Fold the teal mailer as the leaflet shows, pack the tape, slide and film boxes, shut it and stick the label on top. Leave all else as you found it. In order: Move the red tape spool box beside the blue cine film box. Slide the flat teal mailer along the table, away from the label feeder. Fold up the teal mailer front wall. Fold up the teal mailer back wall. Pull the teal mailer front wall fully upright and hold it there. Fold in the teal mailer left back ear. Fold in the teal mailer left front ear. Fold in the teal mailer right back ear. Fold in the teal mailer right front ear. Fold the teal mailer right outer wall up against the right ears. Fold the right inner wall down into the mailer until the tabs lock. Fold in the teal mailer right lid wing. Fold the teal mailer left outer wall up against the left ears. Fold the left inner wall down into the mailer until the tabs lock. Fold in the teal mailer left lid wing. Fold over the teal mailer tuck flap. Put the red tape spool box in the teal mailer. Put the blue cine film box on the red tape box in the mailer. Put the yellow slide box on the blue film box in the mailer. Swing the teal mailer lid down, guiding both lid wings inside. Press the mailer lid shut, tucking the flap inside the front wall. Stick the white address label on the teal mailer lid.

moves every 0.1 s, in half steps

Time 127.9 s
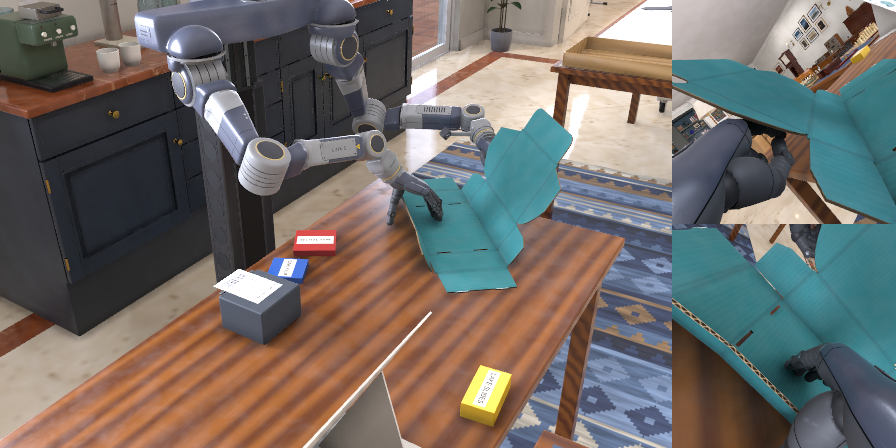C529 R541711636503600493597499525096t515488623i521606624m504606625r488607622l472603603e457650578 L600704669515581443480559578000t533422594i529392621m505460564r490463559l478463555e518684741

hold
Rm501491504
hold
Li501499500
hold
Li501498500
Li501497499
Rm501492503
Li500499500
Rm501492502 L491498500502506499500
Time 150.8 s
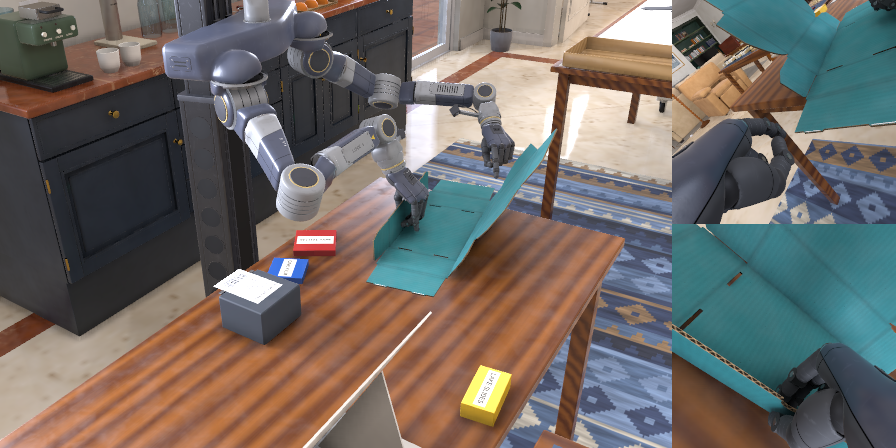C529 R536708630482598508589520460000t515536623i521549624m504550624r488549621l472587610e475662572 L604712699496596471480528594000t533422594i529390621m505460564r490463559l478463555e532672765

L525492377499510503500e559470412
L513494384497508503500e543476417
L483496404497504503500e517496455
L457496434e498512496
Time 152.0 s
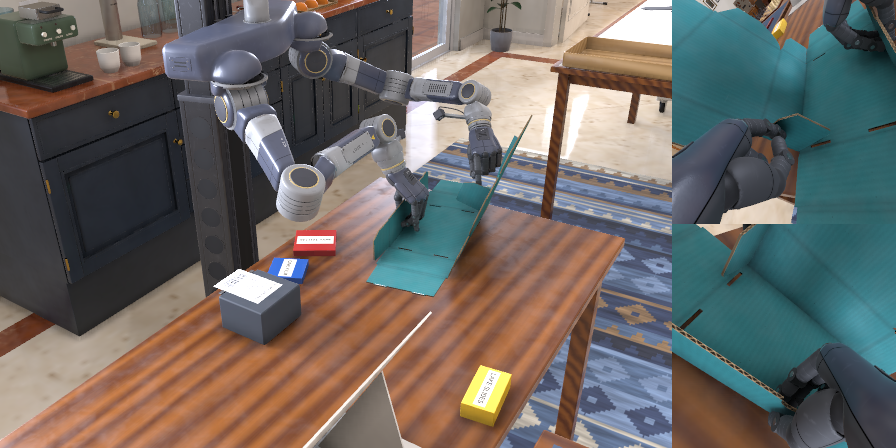C529 R536708630482598509589520460000t515536623i521549624m504550624r488549620l472587610e475662572 L586701662509598482499518598000t533422594i528392622m505460564r490463559l478463555e539668758

L486522440492486486500i501497499e499512487
L500528447492490488500
L503520468495494494500i501497499
L501506493i500498499
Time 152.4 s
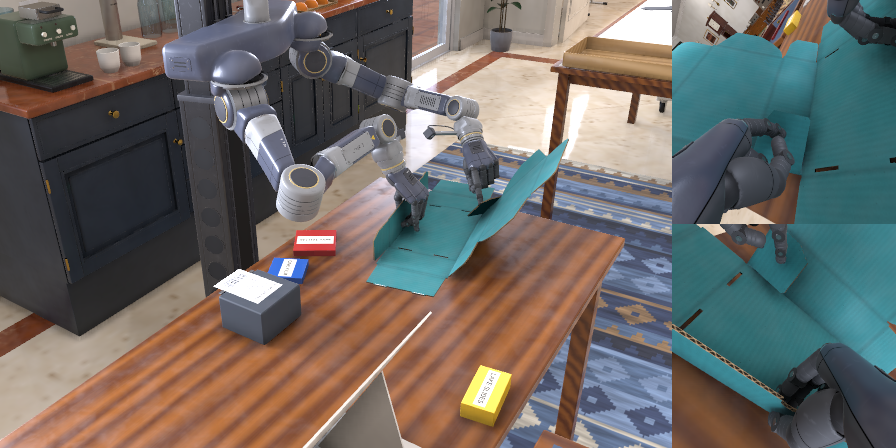C529 R536708630482598509589520460000t515536623i521549624m504550624r488549620l472587610e475662572 L585705652518596479493523597000t533422594i529389621m505460564r490463559l478463555e538671755

L497482517502502504500
L494462536505508506500
L500450544506510508500
L505444546505510511500i500501500
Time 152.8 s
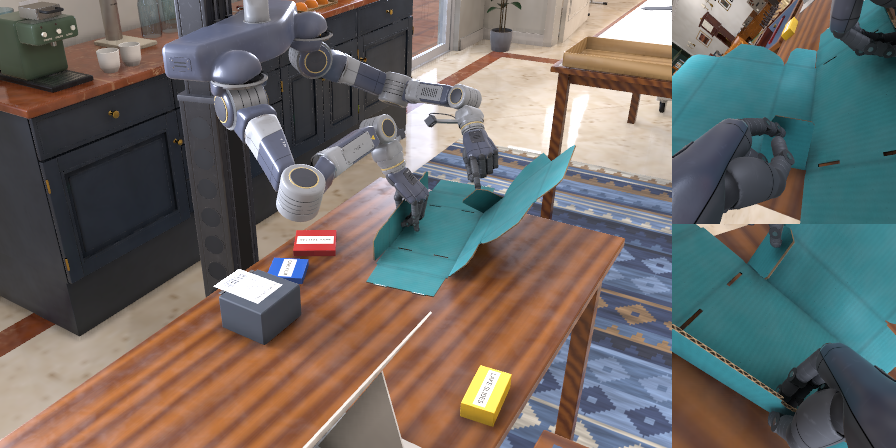C529 R536708630482598509589520460000t515536623i521549624m504550624r488549620l472587610e475662572 L584698658514597480496520598000t533422594i529388621m505460564r490463559l478463555e539667758

L504440549501512513500e508466518
L497440552493514514500e502474523
L483446549484514514500i500501501
L476456544481514511500
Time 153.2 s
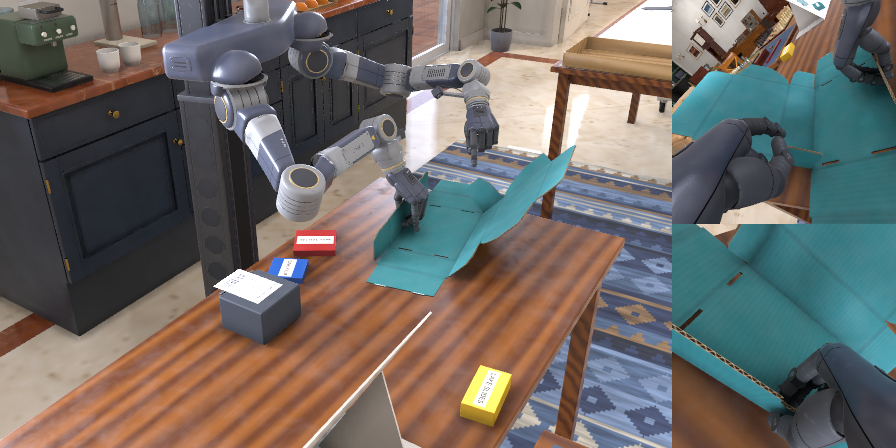C529 R536708630482598509589520460000t515536623i521549624m504550624r488549620l472587610e475662572 L583685669502597474503525597000t533422594i529389621m505460564r490463559l478463555e538663763

L483476525488508508500
L493494508
hold
L499502498500500500500
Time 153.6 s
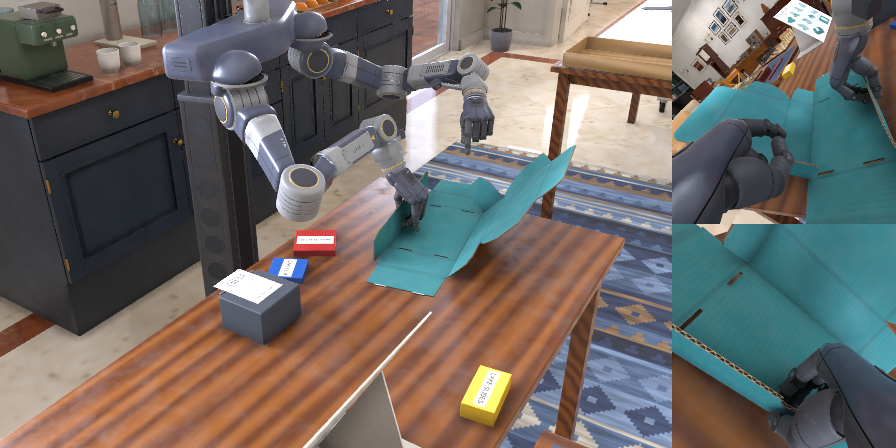C529 R536708630482598509589520460000t515536623i521549624m504550624r488549620l472587610e475662572 L580681672498595469506531595000t533422594i529390622m505460564r490463559l478463555e536665765

hold
L495506504
L481518526503500497500
L464532551505502491500
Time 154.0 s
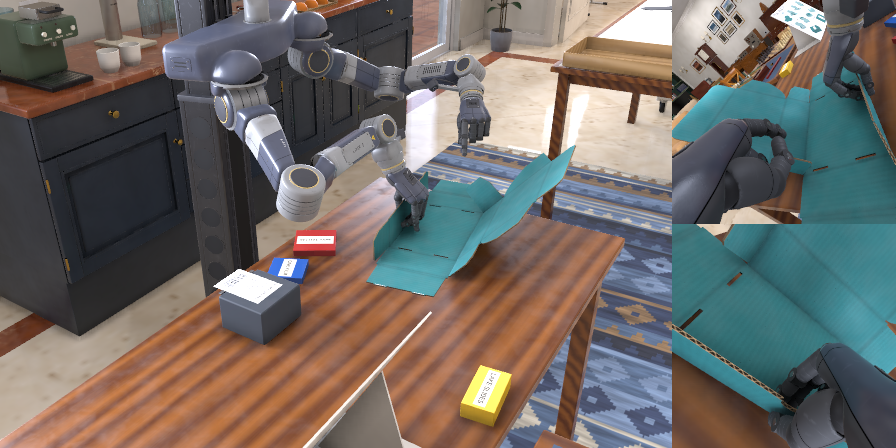C529 R536708630482598509589520460000t515536623i521549624m504550624r488549620l472587610e475662572 L578684676500595470507530595000t533422594i529390622m505460564r490463559l478463555e534666767

L447542572505500487500e435534560
L433546579505500487500e416538567
Rt504527488r501497499 L412536566502498490500e406540558
L399528548502496495500e402542545
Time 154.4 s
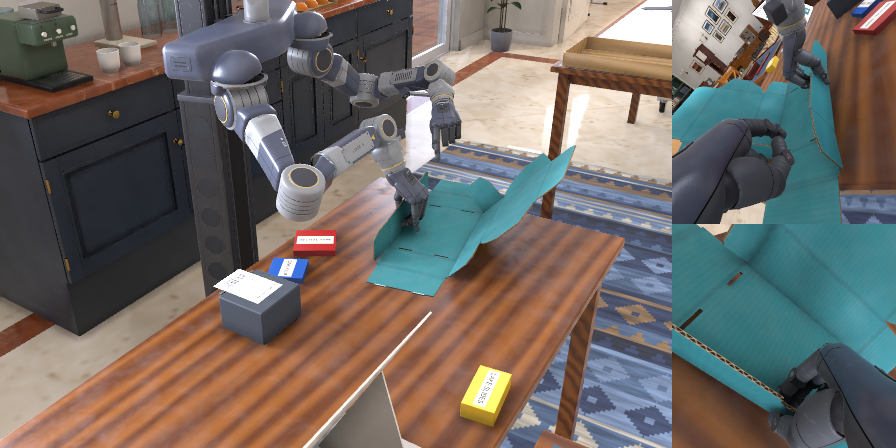C529 R536708630482598509589520460000t515536623i521549624m504550624r488549621l472587610e475662572 L562692691509596472508527596000t533422594i529390622m505460564r490463559l478463555e516676780

L417542529e412542524
L448564515500498500500e427542504
L481582502e451538489
L508584494e481528482
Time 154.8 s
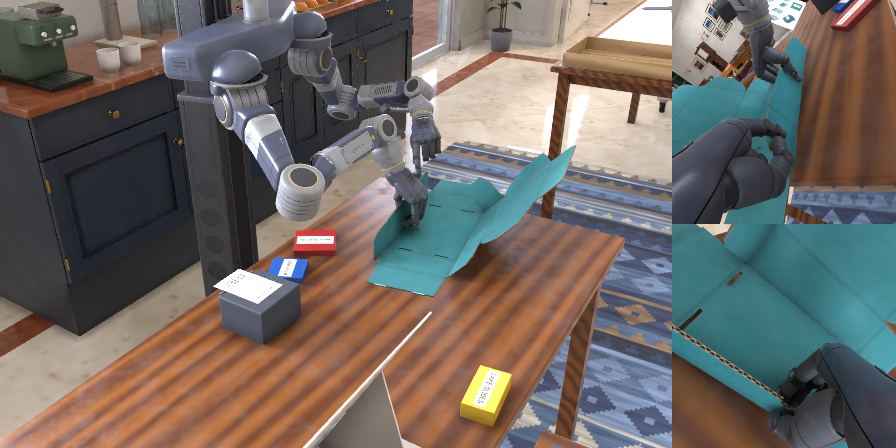C529 R536708630482598509589520460000t516536623i521549624m504550624r488549621l473587610e475662572 L553706693510595472507527596000t533422594i529390622m505460564r490463559l478463555e499685782

L533558485502502504500
L548526476
L554506464503504503500
L547500454504506505500i499499499
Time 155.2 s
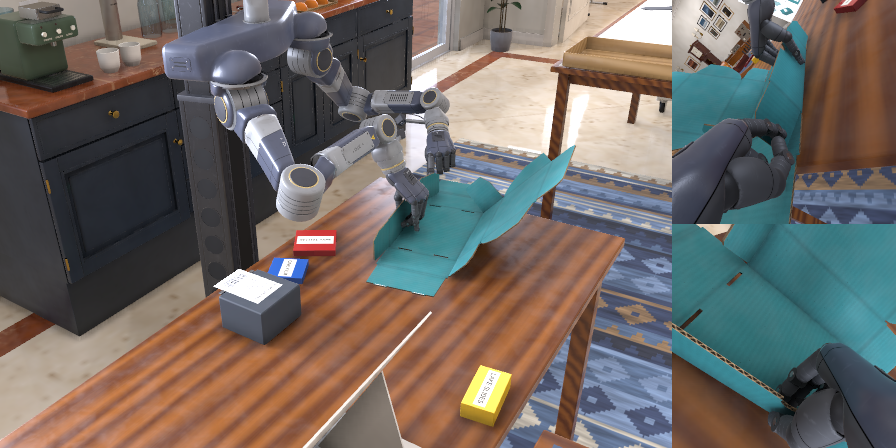C529 R536708630482598508589520460000t516536623i521549624m504550624r488549621l473587610e475662572 L563711687506596474509526596000t533422594i530391622m505460564r490463559l478463555e508685777

L537496446503506507500
L526496440503504507500e569470464
L511494436503506507500
L495492436505506506500
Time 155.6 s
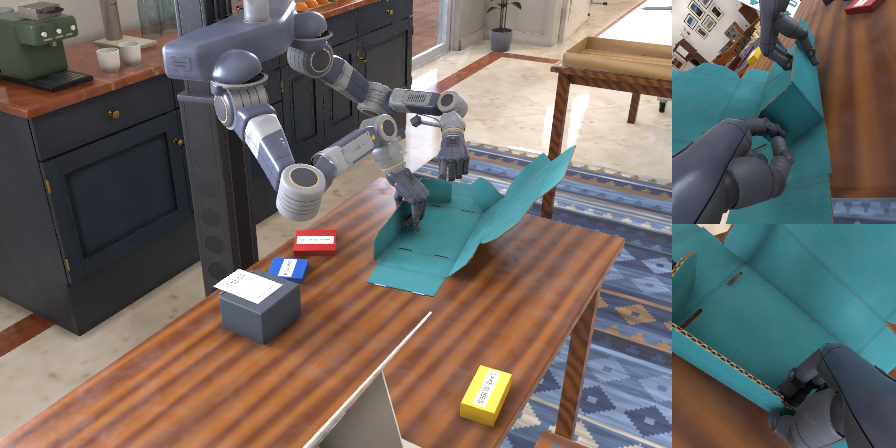C529 R536708630482598508589520460000t516536623i521549624m504550624r488549621l473587610e475662572 L567710675499597477512523596000t533422594i528391621m505460564r490463559l478463555e523679769

L477492440503506507500
L465494448503506507500
L453498460503506507500i500498499
L448500473502506505500e508496494
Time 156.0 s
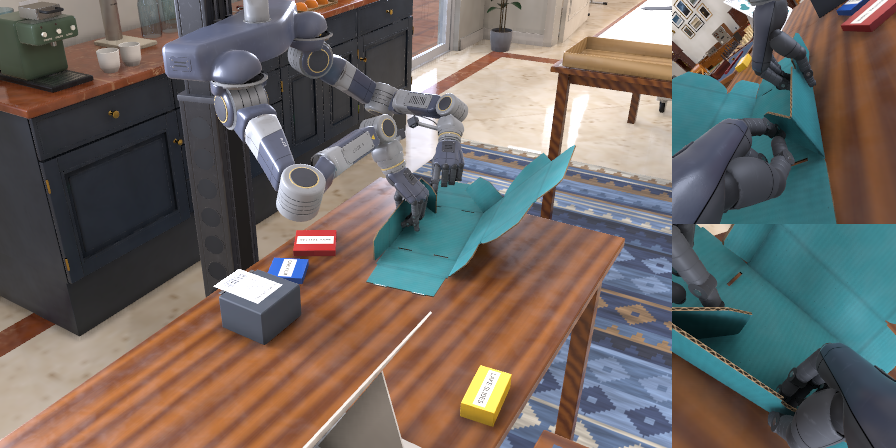C529 R536708630482598509589520460000t516536623i521549624m504550624r488549621l473587610e475662572 L561709665493598479515521597000t533422594i528391621m505460564r490463559l478463555e529678763

L466502487
L491500500i501499500
L522486510497498499500
L545468521498496495500
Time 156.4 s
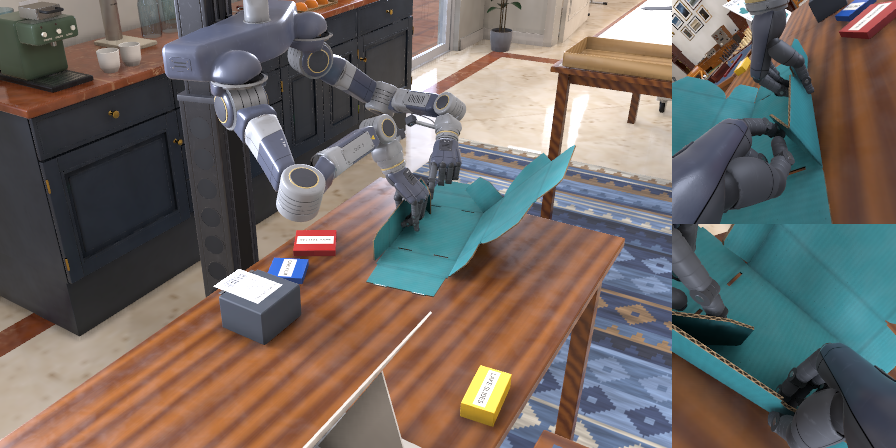C529 R536708630482598509589520460000t516536623i521549624m504550624r488549621l473587610e475662572 L560706665493598479515522596000t533422594i528390621m505460564r490463559l478463555e529677763

L545450532497496493500i501499500
L539436537498496495500i501499500
L541424543498500496500i501500500e519456518
L549420546497506499500i500501500e527446512
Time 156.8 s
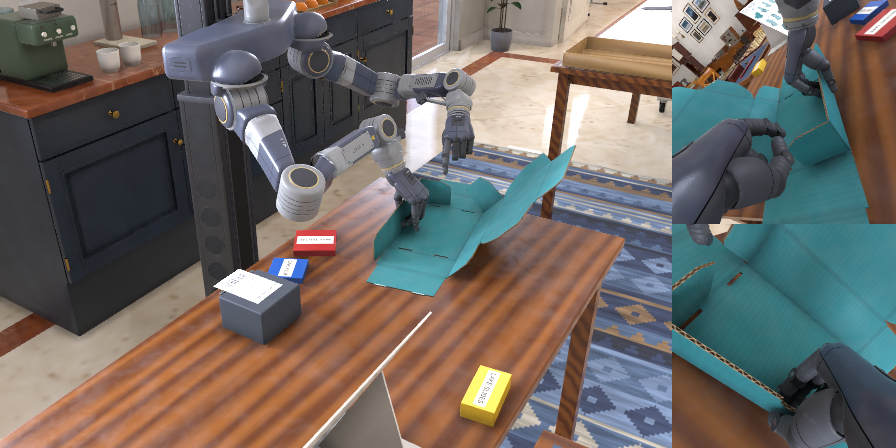C529 R536708630482598509589520460000t516536623i521549624m504550624r488549621l473587610e475662572 L570691674497597477515523596000t533422594i529389621m505460564r490463559l478463555e532671767

L549426541498510501500e530446499
L542440534498510501500e529454491
L524466520498508501500
L507490506
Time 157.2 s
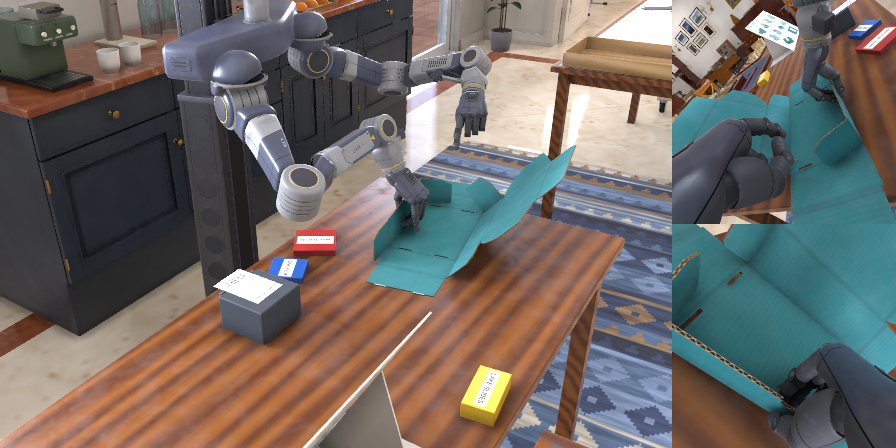C529 R536708630482598509589520460000t516536623i521549624m504550624r488549621l473587610e475662572 L577680680495597476521525595000t533422594i529390621m505460564r490463559l478463555e537662767

hold
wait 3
L500504500
hold
hold
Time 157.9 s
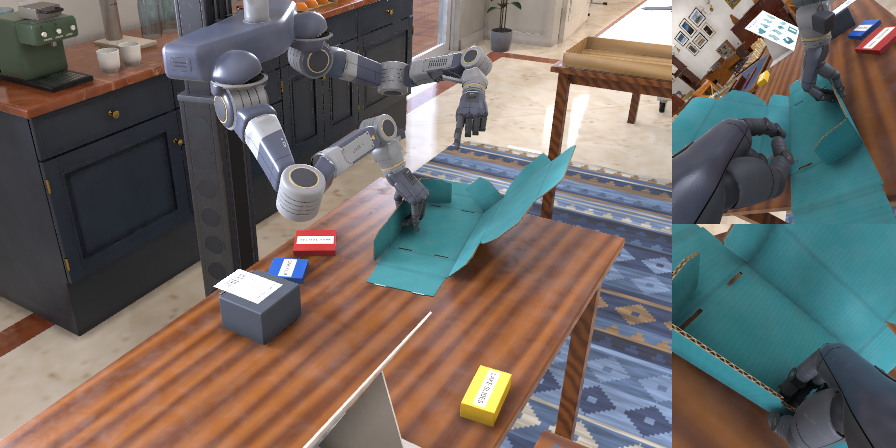C529 R536708630482598509589520460000t516536623i521549624m504550624r488549621l473587610e475662572 L577681680495597476521525595000t533422594i529390621m505460564r490463559l478463555e537662766

hold
Lt501500501i500498499m500500501
Lt506498502i502488494m500503515r500502506l500500501
Lt520496501i504475484m499480552r499495537l500501517
Lt529493495i504473480m500425558r494453561l491479545
Rr500498499 Lt526493491i503482484m500383512r488397532l478434541
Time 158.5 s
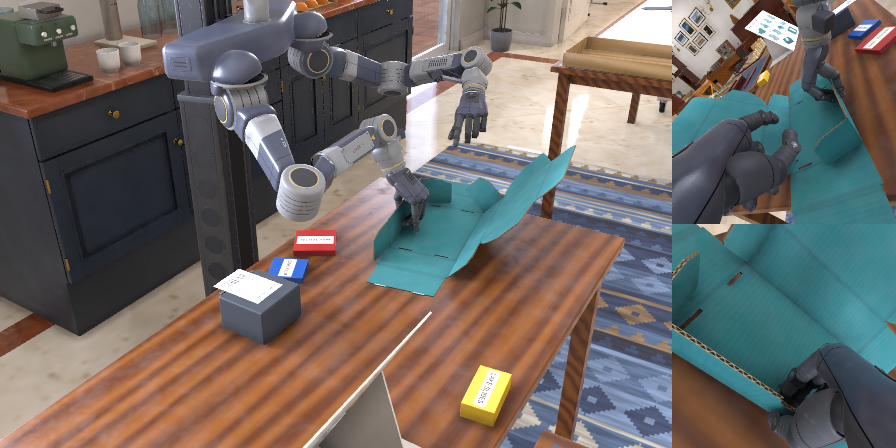C529 R536708630482598509589520460000t516536623i521549624m504550624r488549621l473587610e475662572 L577681680495597476521525595002t553418596i533366606m505437620r489455602l478462579e537662766

Lt514494491i502488487m501412484r488398493l474419509
Lt505496495m501462477l483442484
Lt501499499m500489489r498483483
Lt501500499m500493492r500496494l498491491
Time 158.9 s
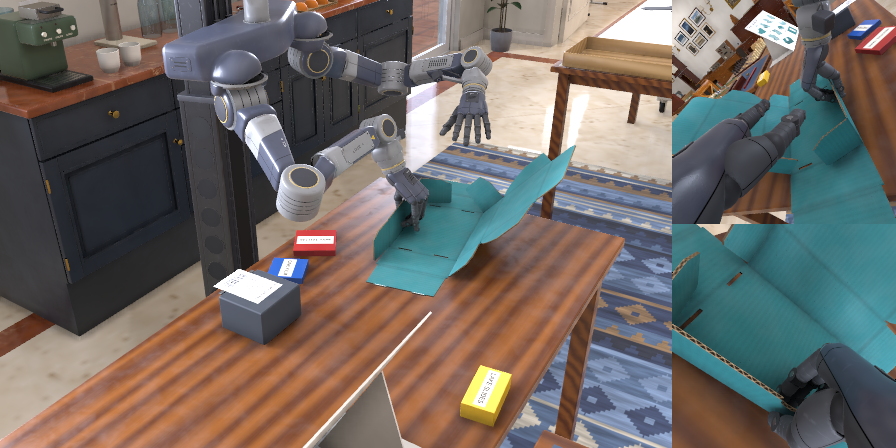C529 R536708630482598509589520460000t516536623i521549624m504550624r488549621l473587610e475662572 L577681680495597476521525595047t568412588i534354593m506347603r477354596l452382588e537662766

Ll499495494
L498506490501500502500i499504505m500506506r500502502l501504504
L494512472501500506500m500506507l501503503
L493516455498500510500m500507508
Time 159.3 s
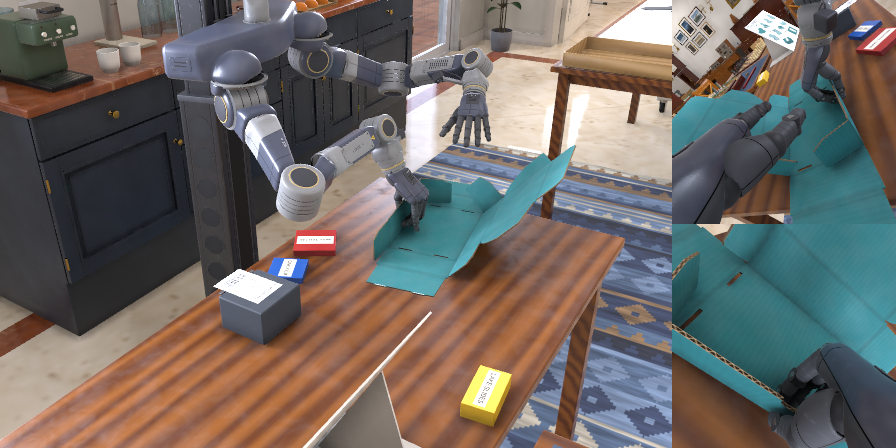C529 R536708630482598508589520460000t516536623i521549624m504550624r488549621l473587610e475662572 L577682677493597476520525595045t568413587i534357597m505349604r478359602l453383590e538663764

L493518450499500512500i500504504m500508508r500499499l500499499
L491518451499500512500i500504504r500499498l500499499
L491518451498500510500i499505505m500507506r500499499e514500467
L491516451496500511500i499505505m500507506l500500499e514498467
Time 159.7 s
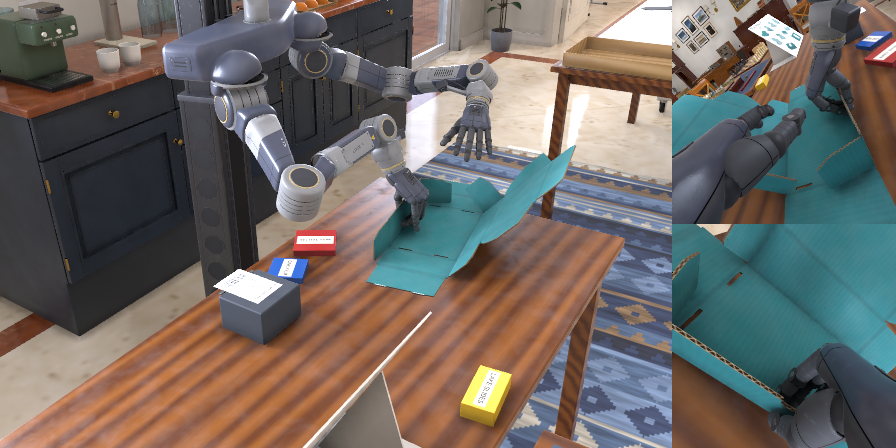C529 R536708630482598509589520460000t516536623i521549624m504550624r488549621l473587610e475662572 L575685667484595475518528594038t568413587i533362602m505357612r478360603l453383590e540664757

L491516451496500511500i499505505m500508506r500499499
L492518453498500510500i499505504m500509506
L494518452498500510500i499505504m500511506l499499498
L494516452499500512500i499505504m500512506
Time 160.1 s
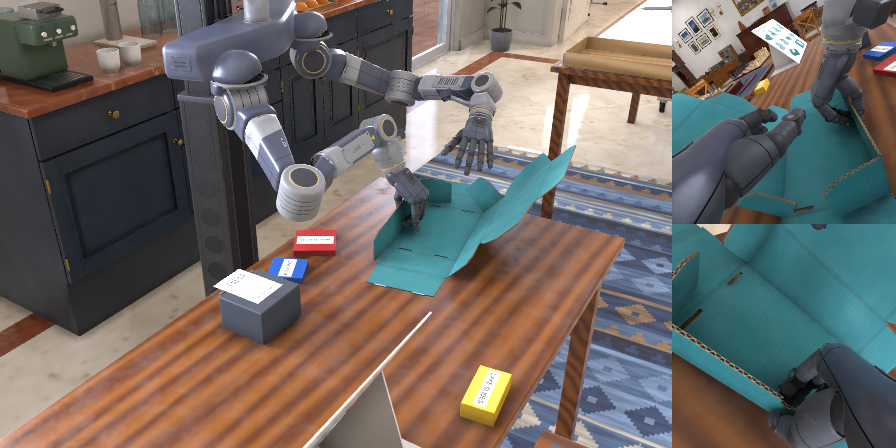C529 R536708630482598509589520460000t516536623i521549624m504550624r488549621l473587610e475662572 L573689656477593473516531594029t568413587i532369608m505369620r478359602l453385593e543665749

L492516453499502512500i499508505m500512506l499495495
L492518453496502511500i499508505m500513505l499494494
L491518451496500511500i499510505m500512504r500496495
L493514461497500508500i499511505m500512503l499497496
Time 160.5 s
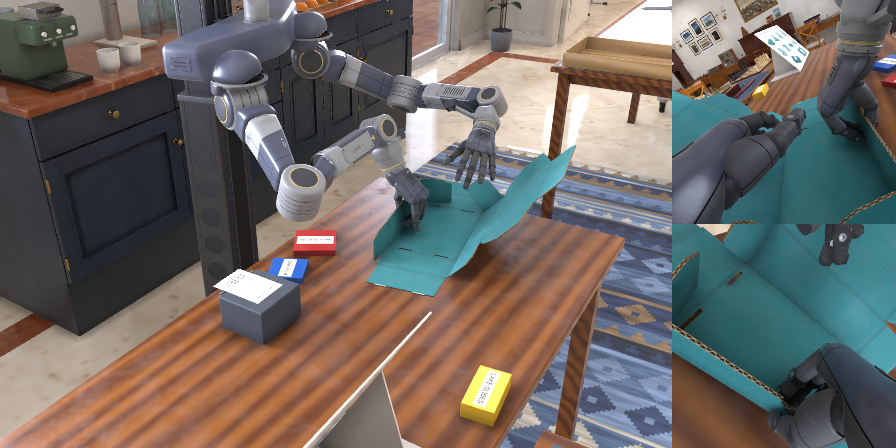C529 R536708630482598509589520460000t516536623i521549624m504550624r488549621l473587610e475662572 L572692646468590471514534593016t568413587i531379615m505386627r478358601l452380588e544667740

L495508480500500504500i499511505m500513503r499496495l499497496
Li498512504m500513502r499495494l499497496e504492498
Li498512504m500512501l499497496
L501502502i498512503m500512500r500497496l499498497
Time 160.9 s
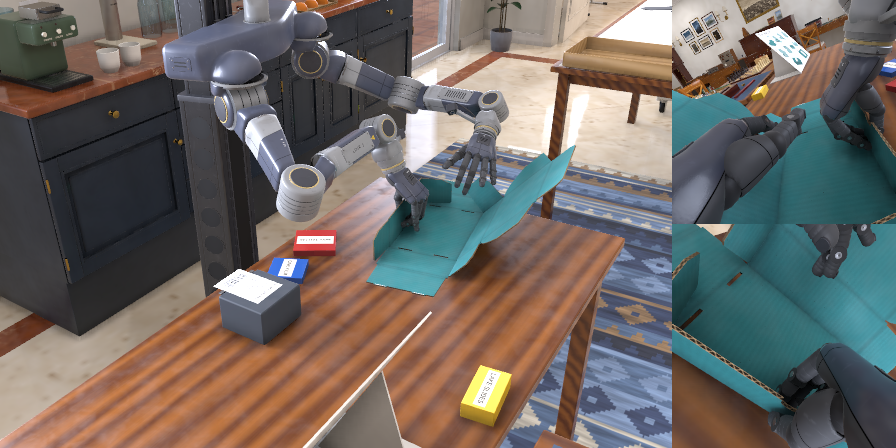C529 R536708630482598509589520460000t516536623i521549624m504550624r488549621l473587610e475662572 L571693643466590471513535593000t568413587i528395621m505402630r477354596l451378585e544666738

Li499512502m500512500
Li499511501m500513499
Li499511500m500513499
Li498511500m500512498
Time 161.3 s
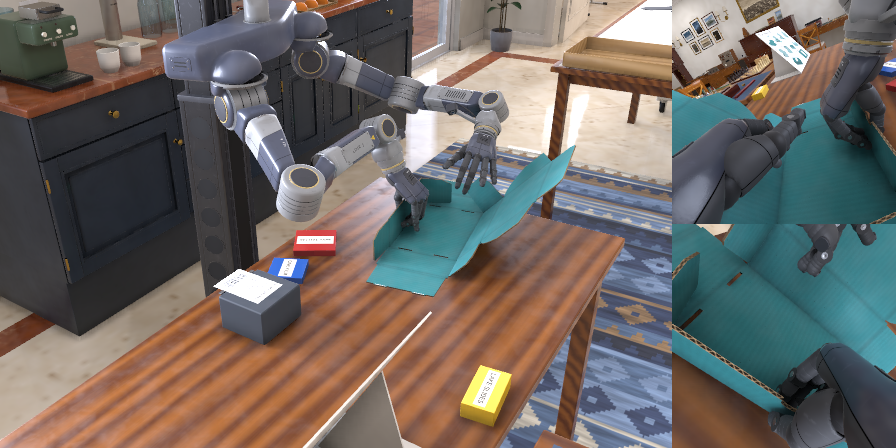C529 R536708630482598509589520460000t516536623i521549624m504550624r488549621l473587610e475662572 L571693643466590471513535593000t568413587i527410623m505419629r477354596l451378584e544666738

Li498512500m500512497
Li498512499m500511496
Li499511498m500511496
Li499510497m500508497
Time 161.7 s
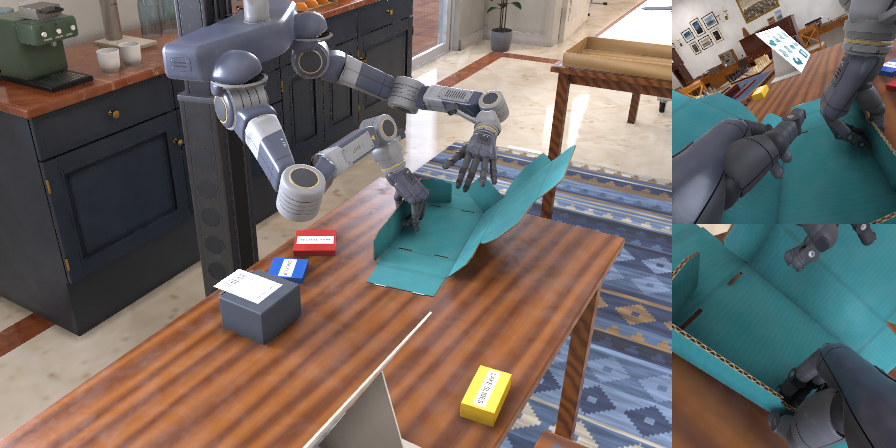C529 R536708630482598509589520460000t516536623i521549624m504550624r488549621l473587610e475662572 L571693643466590471513535593000t568413587i525425622m505434625r477354596l451378584e544666738

Li499510497
Li499510496
Li500501500
Lt499499499i499503500m500502499r500501500l500500499
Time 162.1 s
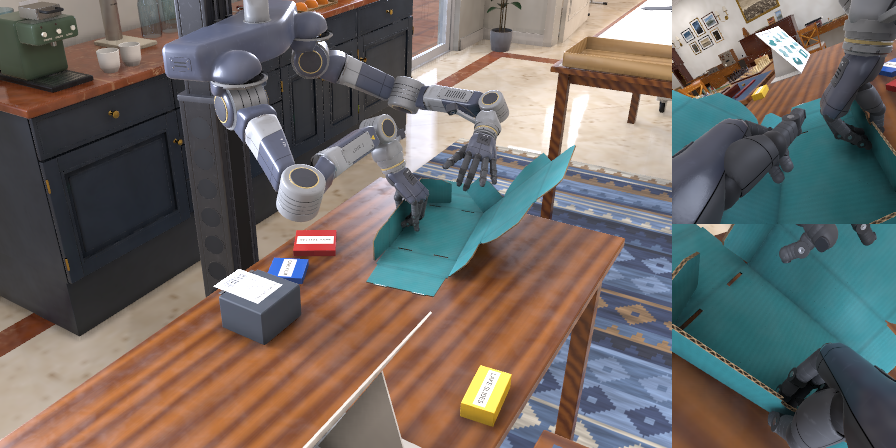C529 R536708630482598509589520460000t516536623i521549624m504550624r488549621l473587610e475662572 L571693643466590471513535593000t568413587i524436618m505438623r477354596l451378584e544666738

Lt497497499i499505499m500504498r500502503l501501502
Lt495496498i499508497m500506498r500504504l501502503
Lt495496498m500504499r500503503
Lt496497499i500504498r501505505l500502502
